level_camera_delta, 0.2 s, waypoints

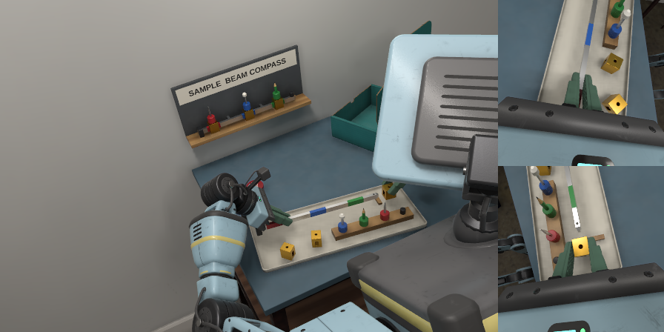R 229 830 881, -61 78 -13, -21 0 98, 24. L -49 842 820, 67 73 15, 22 1 -98, 7. Base. Camera 898, -11 62 78, 99 17 0

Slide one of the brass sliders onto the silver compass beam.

R480500496500500500476 L500500500500500499493 B500500500
